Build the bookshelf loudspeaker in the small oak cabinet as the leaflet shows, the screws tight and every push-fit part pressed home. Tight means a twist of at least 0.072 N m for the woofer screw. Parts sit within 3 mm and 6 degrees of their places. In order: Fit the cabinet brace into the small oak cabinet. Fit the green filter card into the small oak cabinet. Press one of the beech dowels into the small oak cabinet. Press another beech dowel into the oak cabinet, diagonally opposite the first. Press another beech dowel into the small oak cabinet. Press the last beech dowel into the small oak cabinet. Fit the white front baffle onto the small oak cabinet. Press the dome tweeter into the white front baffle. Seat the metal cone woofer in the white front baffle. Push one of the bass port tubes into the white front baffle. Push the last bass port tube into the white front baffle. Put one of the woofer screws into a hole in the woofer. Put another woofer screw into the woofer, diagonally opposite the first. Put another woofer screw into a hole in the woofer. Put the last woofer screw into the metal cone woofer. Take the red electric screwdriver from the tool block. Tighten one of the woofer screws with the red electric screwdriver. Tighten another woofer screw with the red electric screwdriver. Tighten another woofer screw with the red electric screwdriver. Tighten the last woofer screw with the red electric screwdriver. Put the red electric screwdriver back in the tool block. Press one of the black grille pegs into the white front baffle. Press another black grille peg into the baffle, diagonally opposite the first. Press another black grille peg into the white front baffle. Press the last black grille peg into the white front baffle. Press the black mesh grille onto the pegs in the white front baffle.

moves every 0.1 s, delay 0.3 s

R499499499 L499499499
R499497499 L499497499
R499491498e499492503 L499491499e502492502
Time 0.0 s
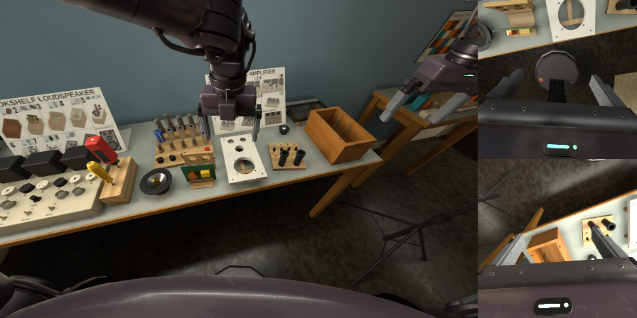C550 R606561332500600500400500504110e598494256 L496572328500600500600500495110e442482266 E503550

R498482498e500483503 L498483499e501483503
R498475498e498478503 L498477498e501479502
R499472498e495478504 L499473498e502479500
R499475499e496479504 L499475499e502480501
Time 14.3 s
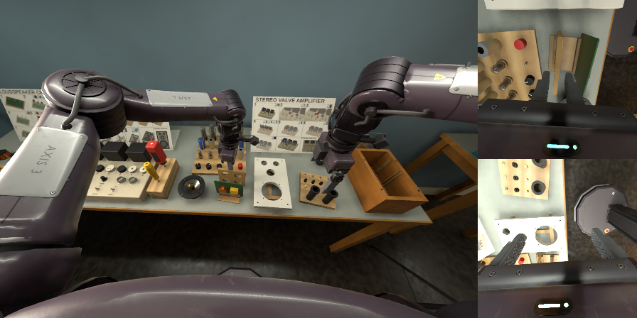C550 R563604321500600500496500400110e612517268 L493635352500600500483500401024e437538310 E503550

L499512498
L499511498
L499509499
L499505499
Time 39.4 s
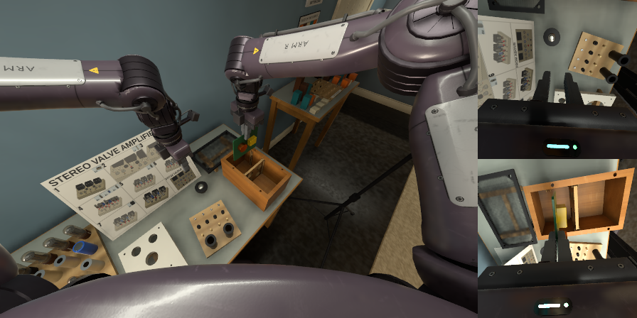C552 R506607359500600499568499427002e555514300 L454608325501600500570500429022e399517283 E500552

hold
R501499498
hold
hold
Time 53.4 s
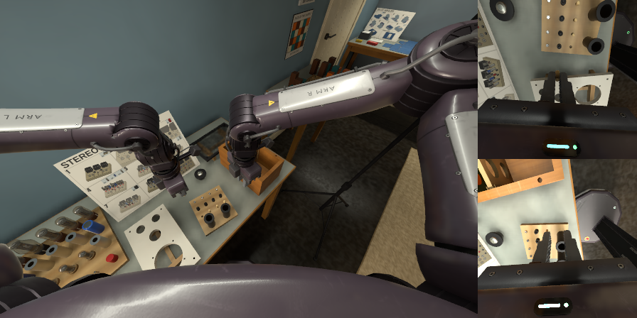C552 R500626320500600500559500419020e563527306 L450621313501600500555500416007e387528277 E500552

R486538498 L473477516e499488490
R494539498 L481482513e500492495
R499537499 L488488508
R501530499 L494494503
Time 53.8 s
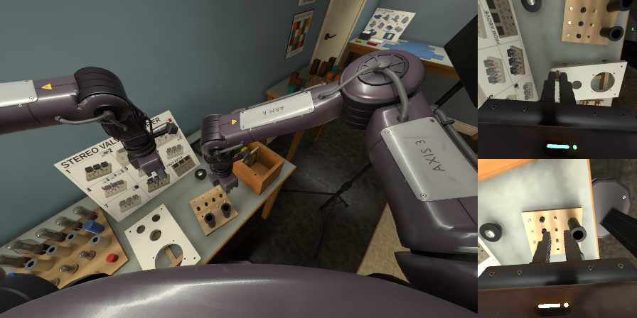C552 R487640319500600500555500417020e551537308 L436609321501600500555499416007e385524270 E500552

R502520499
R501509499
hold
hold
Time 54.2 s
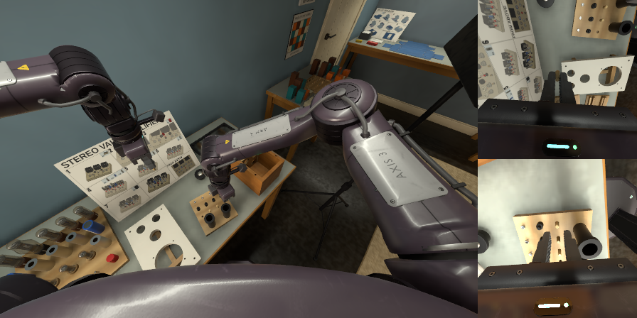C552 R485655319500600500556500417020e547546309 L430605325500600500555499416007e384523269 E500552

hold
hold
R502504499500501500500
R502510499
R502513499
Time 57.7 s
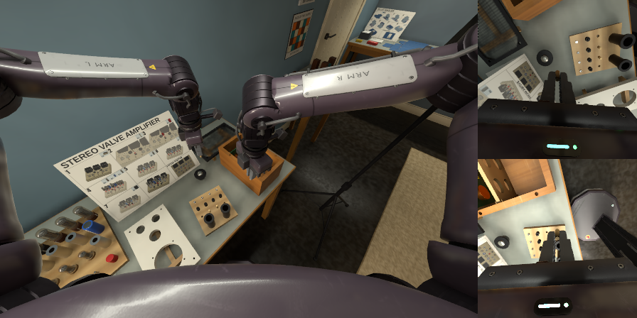C552 R514614321500600500555500416007e580520299 L466616348500600499523499403007e417521298 E500552

R548488502e528491473 L533517520501509500500
R543489502e525497477 L526521516501507500500
R532491502e518501484 L514521509501504499500
R520494501e510502490 L503517503
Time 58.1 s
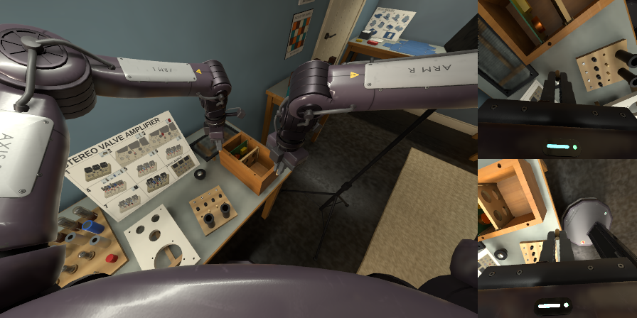C552 R536609323500600500555500416007e598516287 L483622360500600499507499400007e437526305 E500552

R508497499e503501497 L497509500
R500498499 L497502499500500500500
L498499498
hold
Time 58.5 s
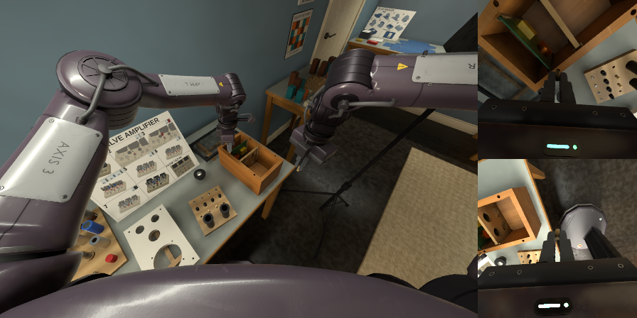C552 R550605324499600500555500416007e606516279 L491631365500600500500500400007e447534307 E500552

hold
hold
L498499498
L497499498
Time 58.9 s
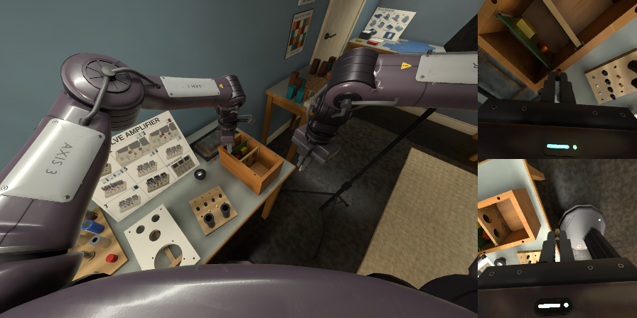C552 R552605324500600500555500416007e607516278 L491632365500600500500500400007e448534308 E500552

hold
R498499499
hold
hold
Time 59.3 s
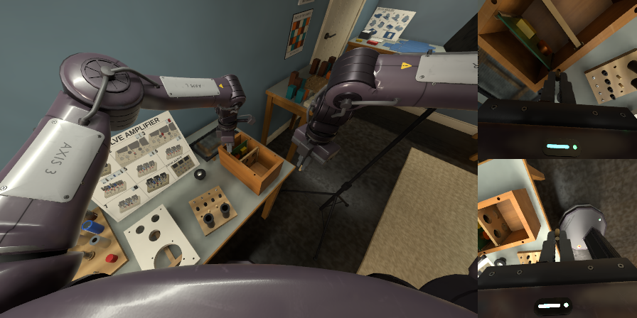C552 R551605324500600500555500416007e607516278 L491631365500600500500500400007e447534308 E500552

L499501497
L498503497
L498504497
L498505497
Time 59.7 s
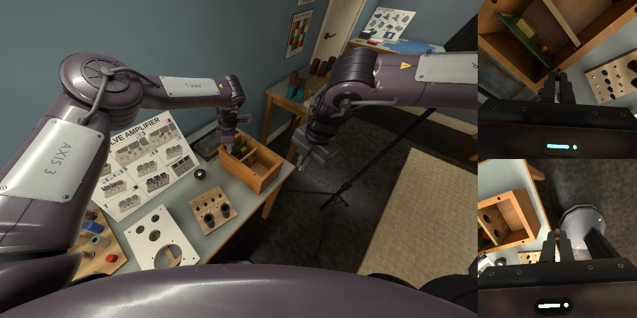C552 R551605324500600500555500416007e607516278 L491632365500600500500500400007e448534308 E500552

L499505498
L499505498
L499505498
L499505499
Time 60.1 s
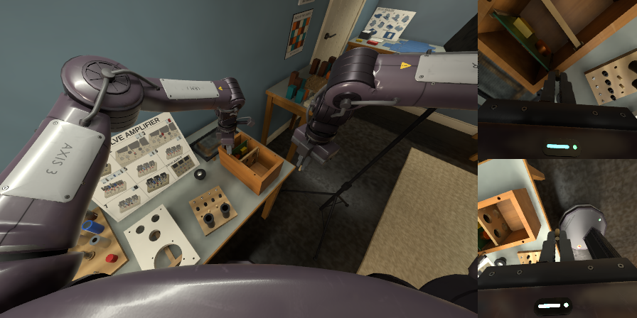C552 R551605324500600500555500416007e607516279 L491634364500600499500499400007e447535308 E500552

L499505499
L499505498
L499505498
L499504499e502512502
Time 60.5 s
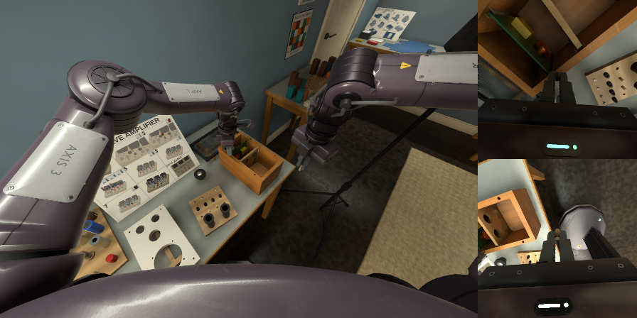C552 R551605324500600500555500416007e607516279 L491636364500600499500499400007e447537308 E500552

L499503499
L499502498
L499499498
hold
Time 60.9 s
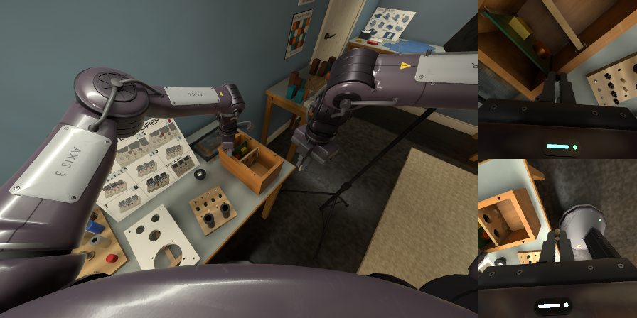C552 R551605324500600500555500416007e607516279 L491639364500600499500499400007e447539309 E500552

hold
hold
hold
hold
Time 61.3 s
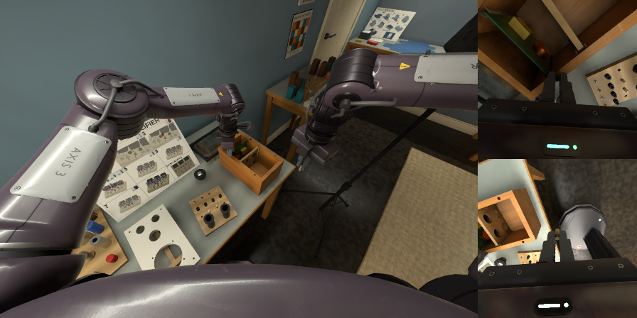C552 R551605324500600500555500416007e607516279 L491639364500600500500500400007e447540309 E500552

L499499498500500500511
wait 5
L499498499
L499491499
L497482497
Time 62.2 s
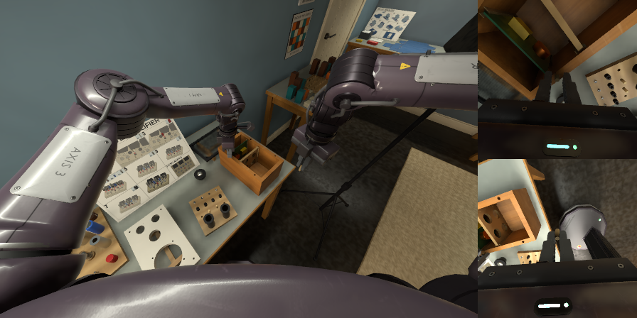C552 R551605324500600500555500416007e607516279 L491639364500600500500500400018e447540309 E500552

L493472492
R498499500500501500500 L487468486
R497503506500504500500 L477473477
R494507515500507500500 L469480470
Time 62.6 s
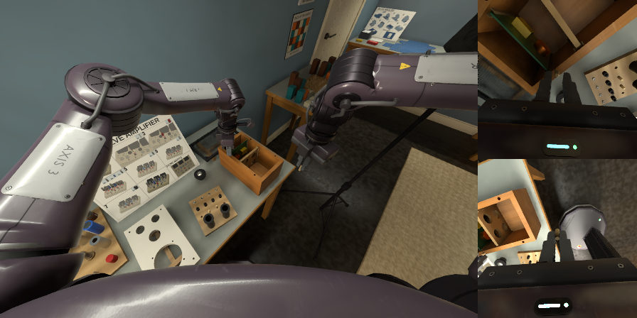C552 R551605324500600500555500416007e607516278 L490633363500600500500500400018e446538308 E500552

R491513527500511500500 L466482467e457483486
R490517536501515499500 L466483467e459484483
R490519540501518499500 L467483467e461486481
R490519541501519500500 L468482466
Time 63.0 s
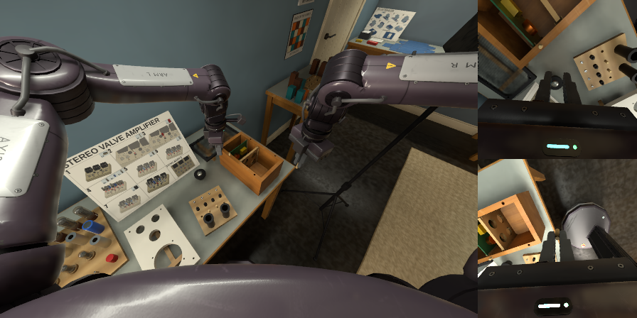C552 R550608330500600499548500412007e605517282 L480622353500600500500500400018e431529305 E500552

R490520541501518500500 L468482465
R490521540501518500500 L468482466
R490524536501516500500 L469484468
R492527529501513500500 L473486472
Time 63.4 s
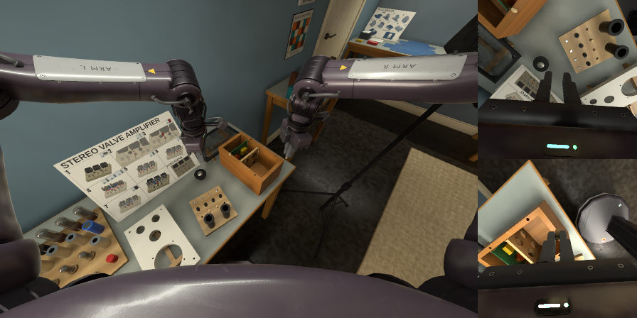C552 R546616347500600499523499403007e594521293 L466615339500600500500500400018e412522296 E500552

R496525516501508500500 L480489479e485492481
R500519505 L488493486e494488486
R502510500501501500500 L496496492e500492494
L500498496
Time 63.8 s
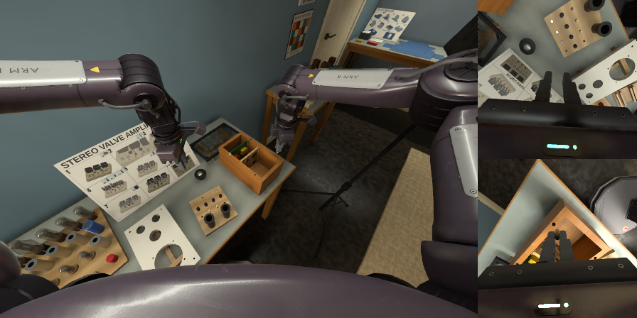C552 R542628362500600499501499400007e582531303 L454608326501600500500500400018e397520284 E500552

hold
hold
hold
hold
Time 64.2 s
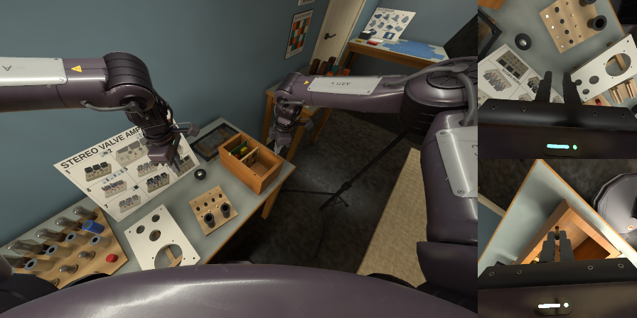C552 R542631363500600500500500400007e580534304 L451607324500600500500500400018e395517279 E500552

L501499499
R502499498
hold
hold
L500500499
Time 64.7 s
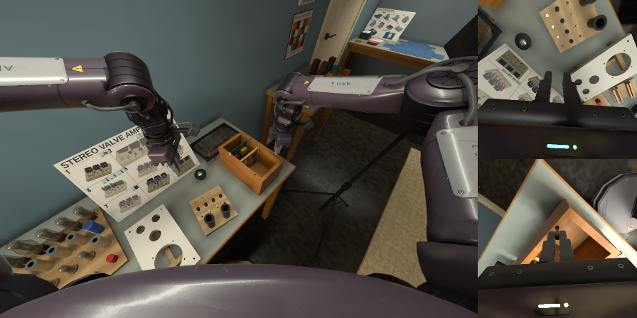C552 R542631363501600500500500400007e580534304 L451607324500600499500499400018e395517279 E500552

R500501499
R500503499
R501504499
R501505499500500501500
R501505499e495501502
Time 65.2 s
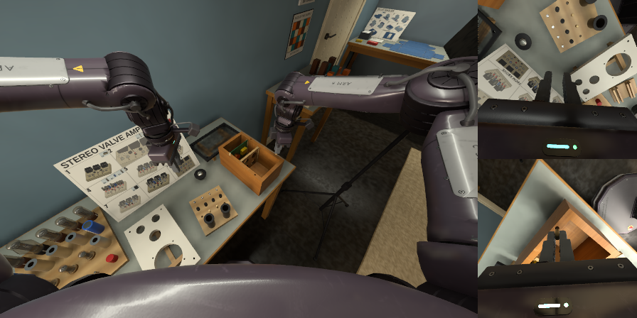C552 R542632363500600500500500400007e580534304 L451607324500600499500499400018e395517280 E500552

R501505499e493502503
R500504499
R500506499
R501506499
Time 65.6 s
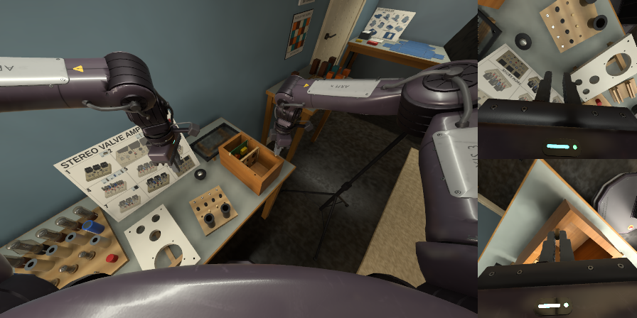C552 R543634363500600500500500400007e580535304 L451607324500600499500499400018e395517280 E500552

R501505499
R500505499
R500505499
R500504499
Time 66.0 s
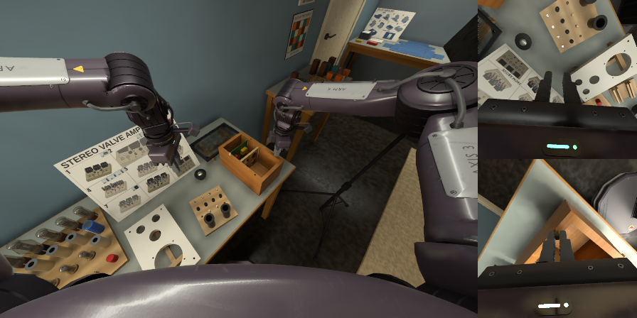C552 R543636363500600500500500400007e579536305 L451607324500600499500499400018e395517280 E500552

hold
hold
R501500499500500500511
hold
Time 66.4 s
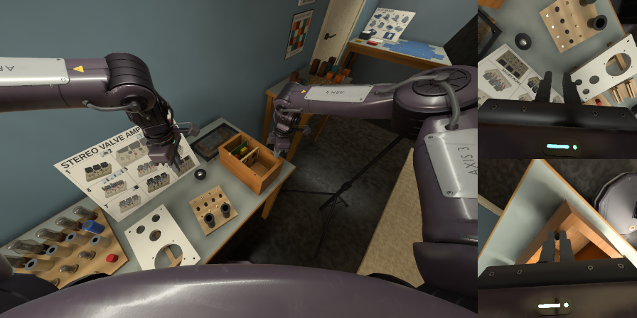C552 R542638363500600500500500400007e579537305 L451607324500600500500500400018e395517280 E500552

hold
L501499499
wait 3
R500500498
R500497498 L501501498
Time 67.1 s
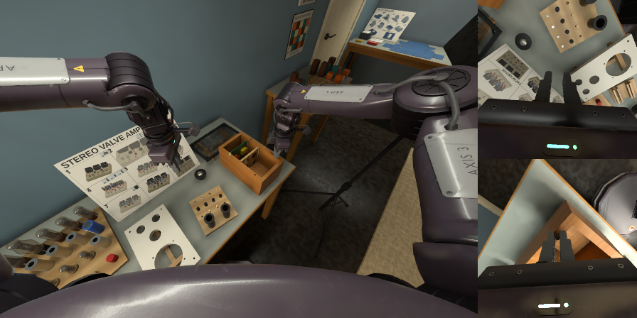C552 R543639363500600500500500400015e579537305 L451607324500600499500499400018e395517280 E500552

R500488498 L504506495501497500500
R501478496 L507514493500494500500
R503469488 L512524490500490500500
R506464477 L516532487500487500503
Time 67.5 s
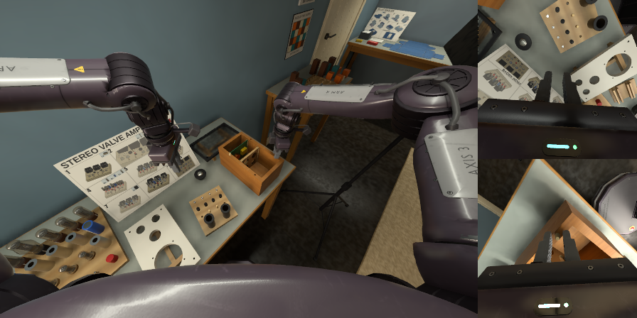C552 R543638363500600500500500400018e579537305 L452608324500600500501500400018e395517280 E500552

R509467464 L519536485500485500500
R511472455e530481478 L520538484501483500500e514517521
R512474452 L520539484501483500500e516518521
R512474452 L519539484500484500500e518521522
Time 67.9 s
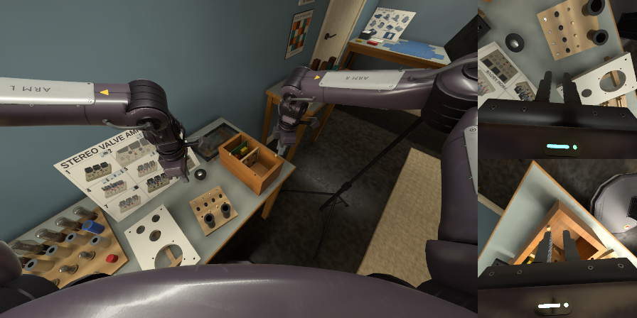C552 R544624356500600500500500400018e586530301 L457619320500600499517499401018e397521284 E500552

R511475454 L517539485500484500500e518525521
R509477459e520488475 L516540486500485500500e516526519
R507483468e512487480 L512540490501489499500e515526515
R504489478e506491488 L507536494501494499500e511525510
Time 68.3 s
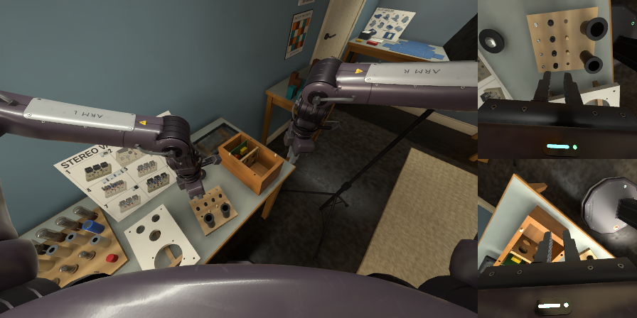C552 R549613336500600501500501400018e600523289 L465637313500600500542500409021e403530294 E500552

R502495489 L502527496500497500500e504523506
L500518498e499522502
L499508500
R499499499 L500502499
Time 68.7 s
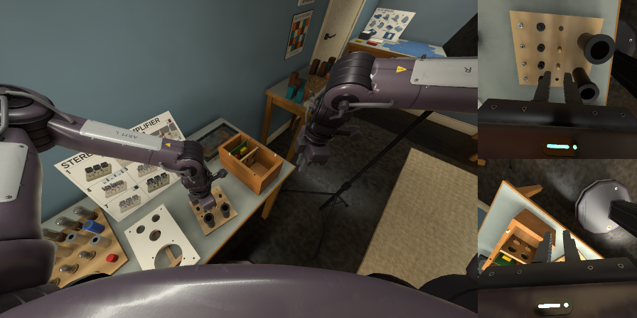C552 R551607325500600500500500400018e607518280 L470654310500600500554500416021e410541301 E500552

hold
L500499498
L499500499
L499505499
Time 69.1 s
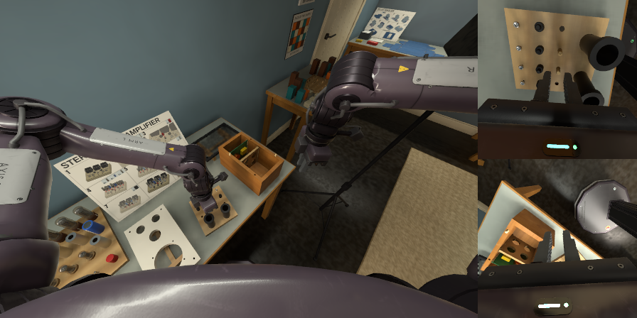C552 R552607324500600500500500400018e608518279 L470657310500600500555500416021e410547301 E500552

L499510498
L499512498
L500512498
L500511498
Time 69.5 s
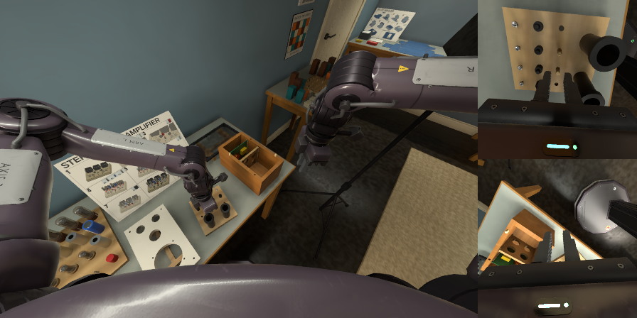C552 R552606324500600500500500400018e608518279 L470659310500600500555500416021e410547301 E500552

L500508499
hold
hold
L499500499500500500479
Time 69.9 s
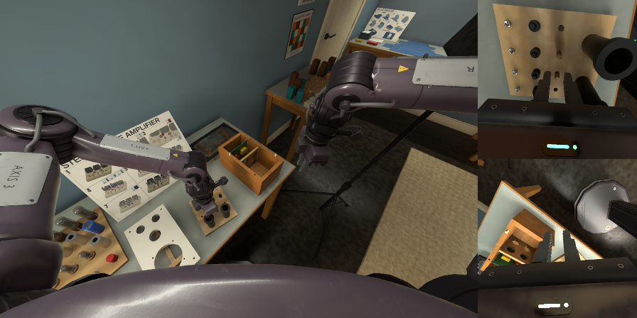C552 R552607324500600500500500400018e608518279 L470664309500600500555500416021e411551302 E500552

hold
hold
hold
hold
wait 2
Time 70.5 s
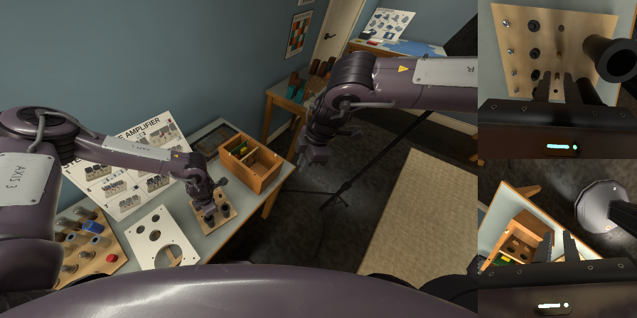C552 R552607324500600500500500400018e608518279 L470665309500600500555500416018e411551302 E500552

R494501498500499500500 L500494499
R485504497500497500500 L500487499
R472509495500494500500 L499476499
R460513493500491500500 L499464499e492477495
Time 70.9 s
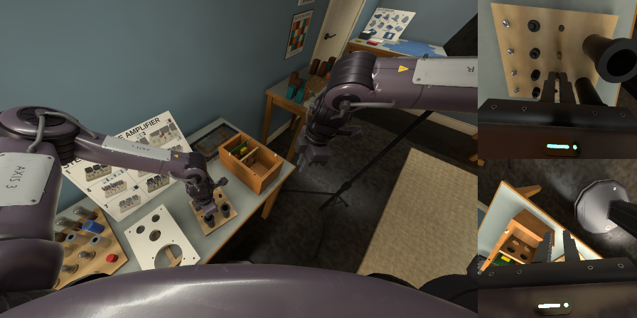C552 R551607324500600500500500400018e608518279 L470665309500600500555500416007e411551302 E500552

R453515492500489500500 L499455499e491472493
R450516492500489500503 L499450499500500500500e491472491
R449516492501489500500 L493450501e487474487
R449517491501488500500 L485452504e482475482
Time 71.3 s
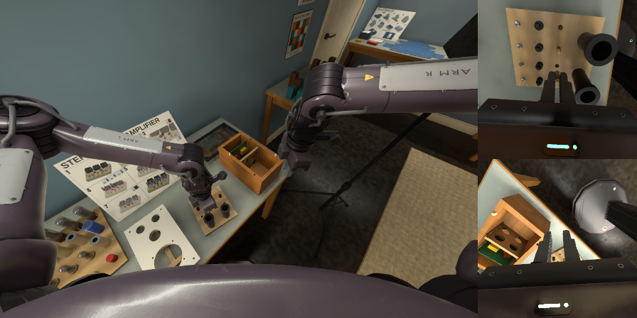C552 R535612322500600499513499401018e597518289 L470649309500600500555500416007e407542299 E500552

R449517491500488500500 L474458507e476480476
R449516491500488501500 L464466511e470487471
R449516492500489501500 L458472513e470492469
R450517492500489500500 L456474514e474495470
